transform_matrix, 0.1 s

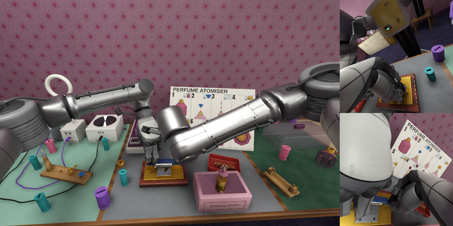R 600 -57 892, 0 0 -100, 91 -41 0, 21, tips 15 31 134, 26 67 135, 6 68 135, -11 47 60. L 599 55 891, 0 0 -100, 90 43 0, 21, tips 15 -31 134, 26 -68 135, 6 -67 135, -11 -47 60. Base. Camera 149 -4 1299, 89 -4 -45, -5 -100 0
right matrix: 0.411 0.912 0.000 0.600 0.912 -0.411 0.001 -0.057 0.001 0.000 -1.000 0.892; gripper: 0.021; thumb: 0.015 0.031 0.134; index: 0.026 0.067 0.135; middle: 0.006 0.068 0.135; ring: -0.011 0.047 0.060
left matrix: -0.433 0.901 -0.004 0.599 0.901 0.433 -0.002 0.055 0.000 -0.004 -1.000 0.891; gripper: 0.021; thumb: 0.015 -0.031 0.134; index: 0.026 -0.068 0.135; middle: 0.006 -0.067 0.135; ring: -0.011 -0.047 0.060
base: 0.000 0.000 0.000

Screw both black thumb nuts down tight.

right matrix: -0.039 0.999 -0.001 0.598 0.999 0.039 0.001 -0.058 0.001 -0.001 -1.000 0.893; thumb: 0.015 0.031 0.133; index: 0.026 0.068 0.135; middle: 0.006 0.069 0.135
left matrix: -0.790 0.613 0.003 0.599 0.613 0.790 0.007 0.056 0.002 0.007 -1.000 0.893; thumb: 0.015 -0.031 0.133; index: 0.026 -0.069 0.135
